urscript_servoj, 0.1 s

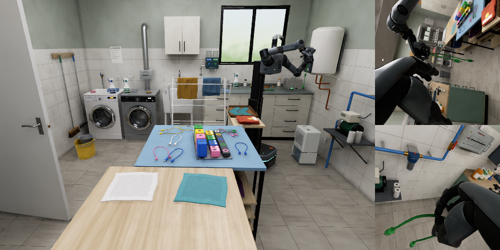R joints 74 92 -46 128 89 -75 61, 531 -204 565, -4 14 -99, 100 2 -4, 0, tips 18 46 108, 25 60 108, 6 45 63, -14 43 56. L joints 28 41 13 127 -97 86 130, 449 122 563, 63 -20 -75, 0 97 -26, 96, tips 17 13 122, 29 -106 123, 6 -107 125, -18 -107 121. Torso joints 929. Base. Camera 1355 -2733 736, -68 65 -34, 69 72 0
servoj([1.2891, 1.6102, -0.8096, 2.2338, 1.5567, -1.3072, 1.0567]) # right
rq_move(255) # right
set_thumb([0.018, 0.046, 0.108]) # right
set_index([0.025, 0.060, 0.108]) # right
set_middle([0.006, 0.045, 0.063]) # right
set_ring([-0.014, 0.043, 0.056]) # right
servoj([0.4827, 0.7082, 0.2278, 2.2158, -1.6874, 1.4968, 2.2603]) # left
rq_move(0) # left
set_thumb([0.017, 0.013, 0.122]) # left
set_index([0.029, -0.106, 0.123]) # left
set_middle([0.006, -0.107, 0.125]) # left
set_ring([-0.018, -0.107, 0.121]) # left
set_torso([0.929])
set_base([0.000, 0.000, 0.0000])

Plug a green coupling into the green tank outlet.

servoj([1.2892, 1.6087, -0.8101, 2.2323, 1.5561, -1.3076, 1.0563]) # right
rq_move(254) # right
set_thumb([0.020, 0.060, 0.098]) # right
set_index([0.024, 0.047, 0.101]) # right
set_middle([0.006, 0.044, 0.064]) # right
set_ring([-0.013, 0.043, 0.056]) # right
servoj([0.4828, 0.7081, 0.2273, 2.2146, -1.6877, 1.4964, 2.2594]) # left
set_index([0.030, -0.106, 0.123]) # left
set_middle([0.006, -0.107, 0.124]) # left
set_base([0.004, 0.000, -0.0096])
